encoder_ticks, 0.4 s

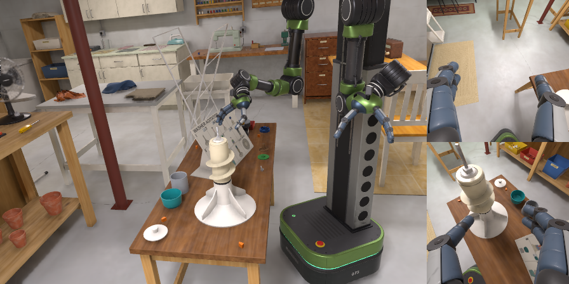R joints -16 2 111 48 -77 62, 569 28 337, 70 33 -64, 47 -88 5, 85, tips 0 -51 146, 12 51 147, -12 50 147. L joints 75 -11 139 58 -99 66, 319 553 421, 53 57 -63, 71 -70 -4, 126, tips 0 75 145, 12 -74 147, -12 -74 147. Torso joints 678. Base. Camera 999 1301 852, -24 -88 -41, -95 31 -10
1861,2066,3311,2595,1172,2759,85,0,-51,146,12,51,147,-12,50,147,2900,1927,3630,2704,925,2794,126,0,75,145,12,-74,147,-12,-74,147,678,0,0,2048

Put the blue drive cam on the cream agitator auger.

1858,2066,3311,2593,1173,2760,85,0,-52,146,12,51,147,-12,51,147,2902,1929,3627,2706,924,2793,126,0,75,145,12,-74,147,-12,-74,147,678,-55,-78,1933
